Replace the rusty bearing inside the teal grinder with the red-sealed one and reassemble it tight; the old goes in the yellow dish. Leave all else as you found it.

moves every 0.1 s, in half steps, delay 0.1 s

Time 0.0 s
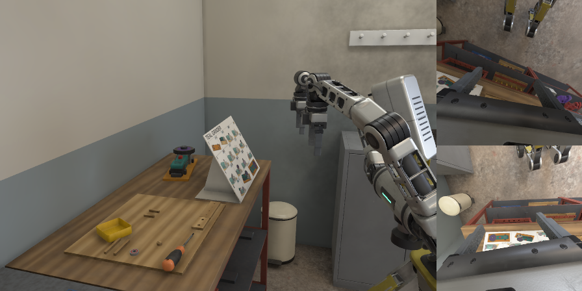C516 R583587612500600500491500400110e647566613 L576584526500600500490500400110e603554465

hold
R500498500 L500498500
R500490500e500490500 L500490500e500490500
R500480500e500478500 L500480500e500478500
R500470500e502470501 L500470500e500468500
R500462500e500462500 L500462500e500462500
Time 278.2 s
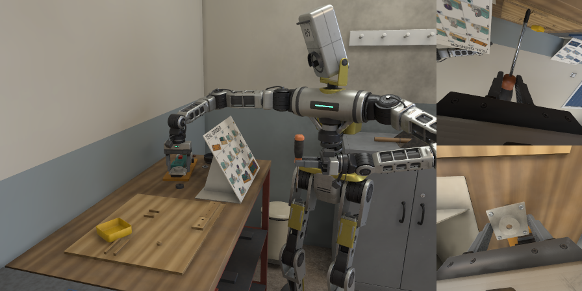C516 R453627606499600500400499508073e496560661 L561594530401500515485500401026e684577506

R499450593
R497478613
R497492620
R496498622
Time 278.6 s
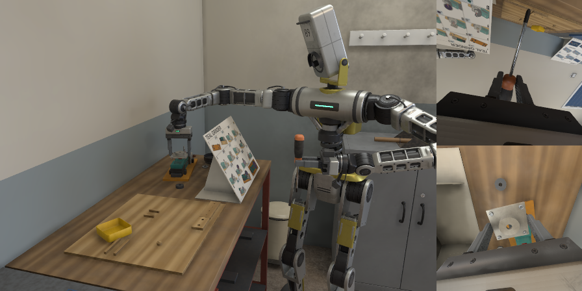C516 R452617630499600500400499508073e504558680 L561594530401500515485500401026e684577506

R496500622
R496500622
R498500623e545510549
R497500620e543514540
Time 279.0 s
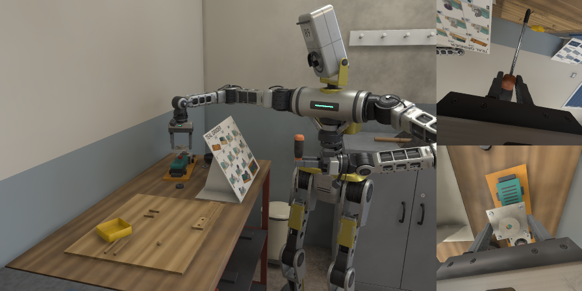C516 R452617656500600500400500508073e514560693 L561594530401500515485500401026e684577506

R497500620e539514535
R498504609
R498512587
R499522557
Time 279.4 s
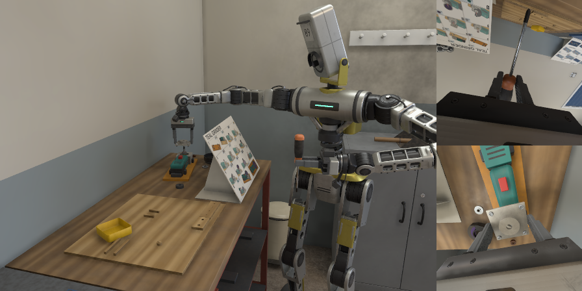C516 R451618679500600500400500508073e521561699 L561594530401500515485500401026e684577506

R500534526
R498532506
hold
R501502498
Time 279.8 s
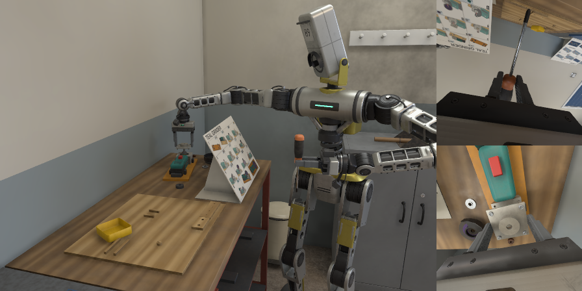C516 R451624682500600500400500508073e521561699 L561594530401500515485500401026e684577506

R501498498500498500500
hold
hold
hold
R500502500
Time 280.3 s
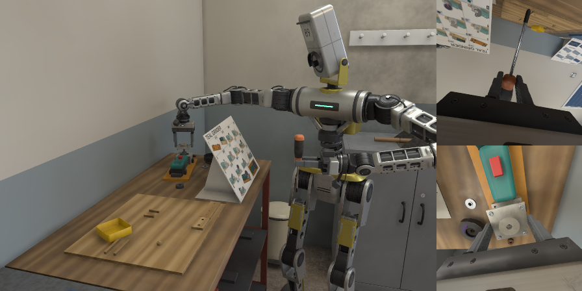C516 R451624682500600500400500507073e521561699 L561594530401500515485500401026e684577506

R500504500
R498506499
R498508499
R500510500
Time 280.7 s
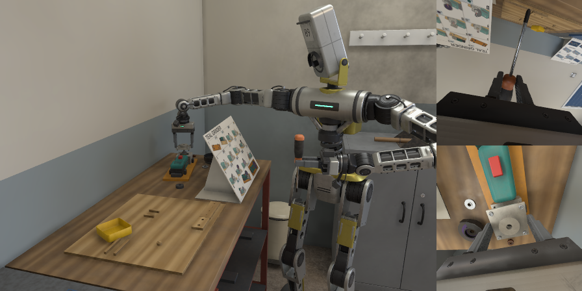C516 R451626682500600500400500507073e520561699 L561594530401500515485500401026e684577506

R502512501
R502512501
R500510500
R500510500
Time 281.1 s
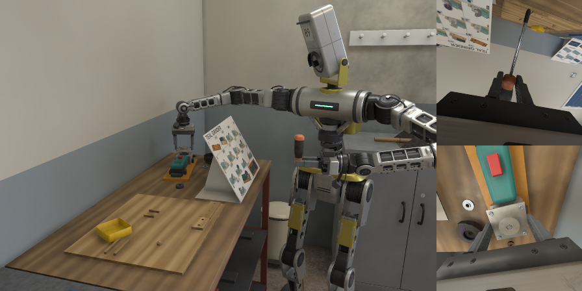C516 R451628682500600500400500507073e520561698 L561594530401500515485500401026e684577506

R500510500
R500510500
R500510500
R500510500
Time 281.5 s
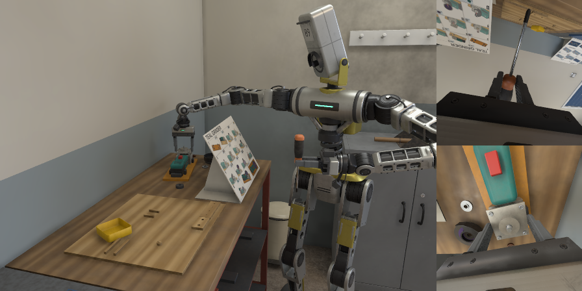C516 R451630682500600500400500507073e520561698 L561594530401500515485500401026e684577506

R501506503
hold
R501500503
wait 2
R500500500
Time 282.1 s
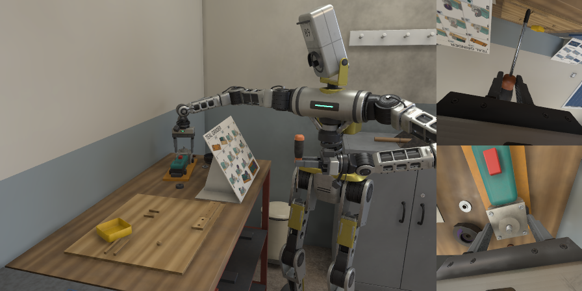C516 R451631682500600500400500507073e520561698 L561594530401500515485500401026e684577506

R499500497
R501500496
R501500496
R499500497
R496500499500500500500
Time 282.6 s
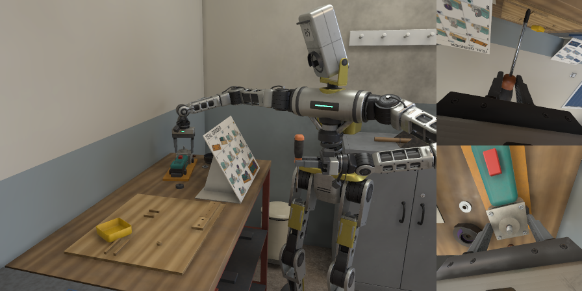C516 R451632682500600501400500507073e520561698 L561594530401500515485500401026e684577506

hold
R501500503
R503500502
R504502501
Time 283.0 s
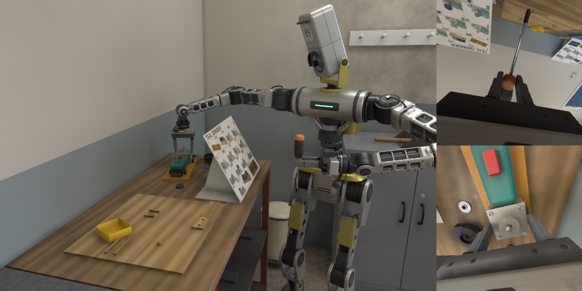C516 R451632682500600501400500507073e520561698 L561594530401500515485500401026e684577506

R504500498
R499500497
R499502497
R498506499
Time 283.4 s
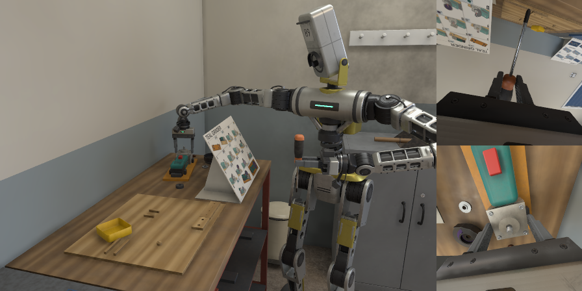C516 R451632682500600501400500508073e520561698 L561594530401500515485500401026e684577506

R498510499
R500508500
hold
R500502500
hold
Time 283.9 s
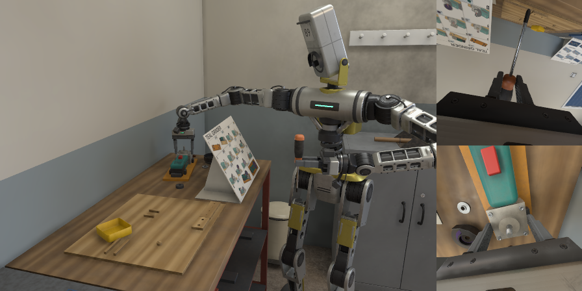C516 R451634682500600501400500507073e519561697 L561594530401500515485500401026e684577506

hold
R500504500500500500511
hold
hold
hold
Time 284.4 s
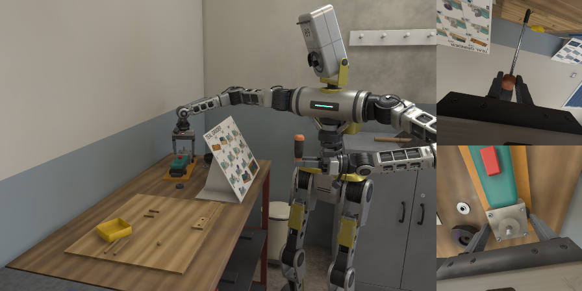C516 R451634682500600501400500507084e519561697 L561594530401500515485500401026e684577506

R500488500
R500464500
R501440498e509504508
R502426489e512506508
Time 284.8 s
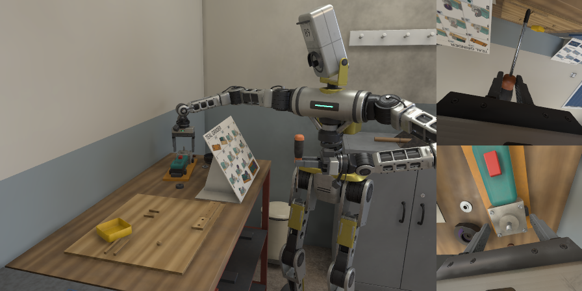C516 R451627682500600501400500507084e520561698 L561594530401500515485500401026e684577506

R504424464
R508432426
R512440398
R516442388500502500500
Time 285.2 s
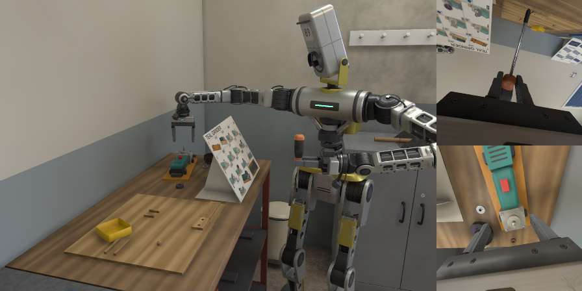C516 R452613671499600501400499507084e520561698 L561594530401500515485500401026e684577506

R515440386
R515440386
R515440386
R515440386498502499500
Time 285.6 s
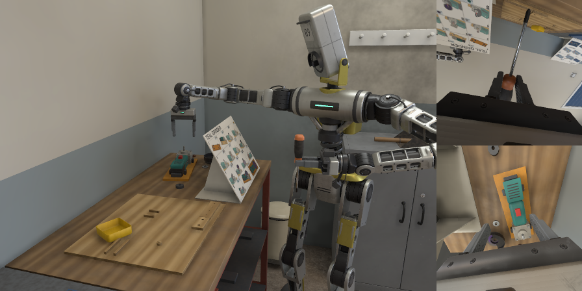C516 R456599643499600501400499508084e510558689 L561594530401500515485500401026e684577506

R517440387
R523440388500502500500
R533440392
R544440397
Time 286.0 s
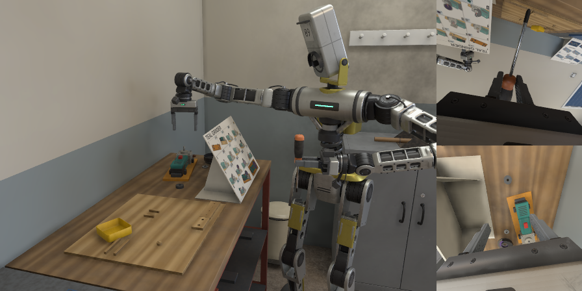C516 R461585619499600501401499510084e501554674 L561594530401500515485500401026e684577506

R556440403e475470436
R569442409498502499500e480468439
R580450414e486470445
R592464419e489470447
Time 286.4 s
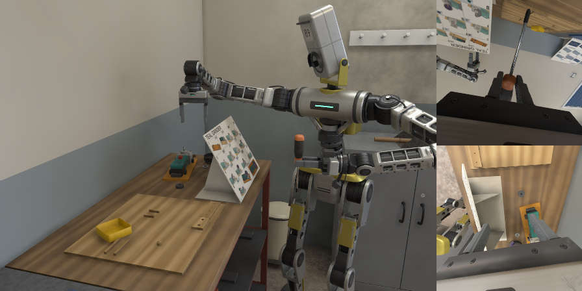C516 R476573599499600500401499511084e497548661 L561594530401500515485500401026e684577506

R598476423e496460452
R603488427500502500500e499458454
R608496430e499464447
R610502431499502497500e500470438
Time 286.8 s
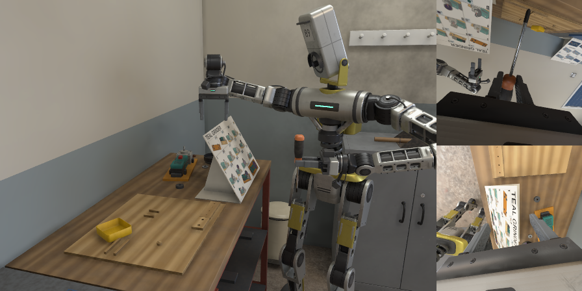C516 R498570583499600501401499512084e496540650 L561594530401500515485500401026e684577506

R610504431
R610502431
R610502431498502499500
R608502430
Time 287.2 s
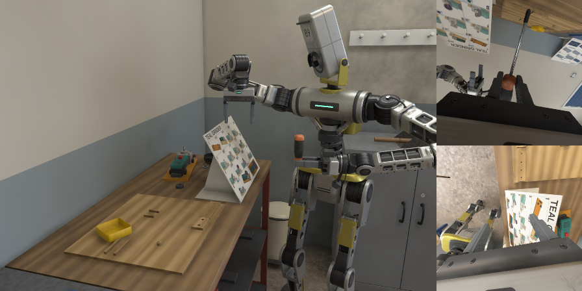C516 R522570568499600501401499513084e498534633 L561594530401500515485500401026e684577506

R608502427e532468404
R605500423
R600498417498502499500
R593496410
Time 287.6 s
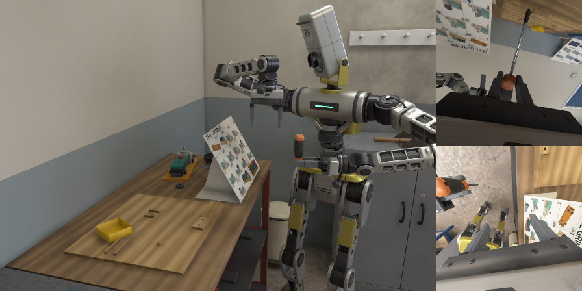C516 R545570552500600501401500514084e507528612 L561594530401500515485500401026e684577506

R584494409
R572492413500502500500
R557492425
R540494443
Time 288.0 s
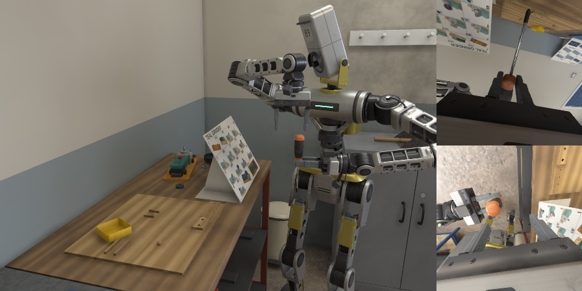C516 R560569536500600501401499515084e518526596 L561594530401500515485500401026e684577506

R521496464
R505498484
R499500497
hold
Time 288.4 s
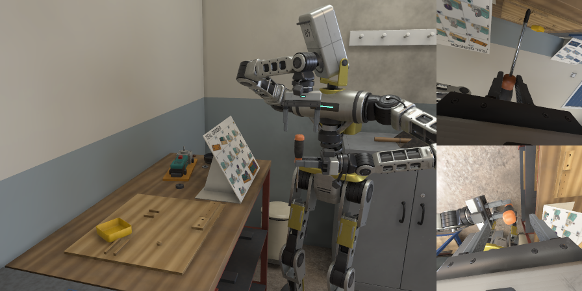C516 R564568529500600501401500515084e526526589 L561594530401500515485500401026e684577506

hold
R498524499498500499471
R498552499
R498574499
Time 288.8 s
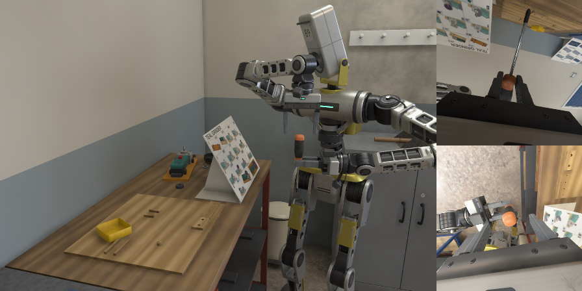C516 R564574529500600500401500515055e524528589 L561594530401500515485500401026e684577506

R499580497
R501568498
R500550500
R499526502
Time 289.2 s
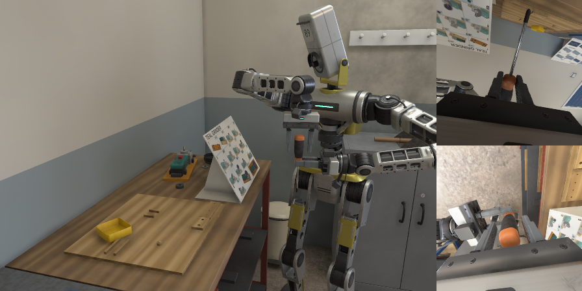C516 R564588529500600500401500515055e522535588 L561594530401500515485500401026e684577506

hold
R500500500
hold
R500500500500500500460
R500500500500500500460
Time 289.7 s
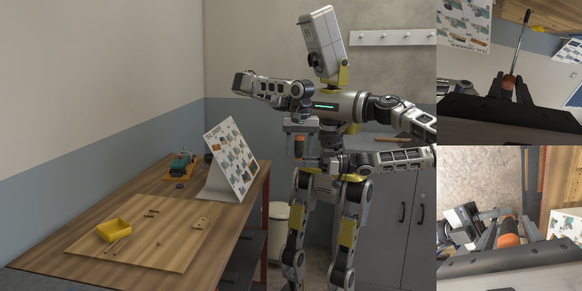C516 R564589529500600500401500515044e522535588 L561594530401500515485500401026e684577506

R500500500500500500460
R500500500500500500490
R500500500500500500490
R500500500500500500490
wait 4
L500500500500500500534
hold
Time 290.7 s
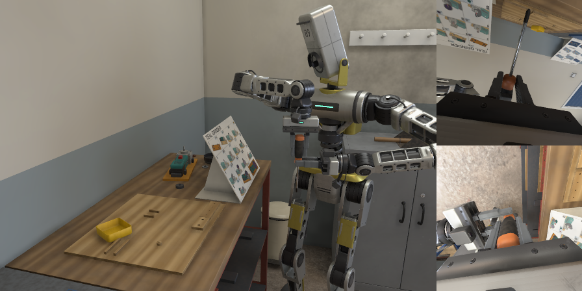C516 R564589529500600500401500515029e522535588 L561594530401500515485500401026e684577506

hold
hold
R489496502500498500500e495492508
R468490505500492500500
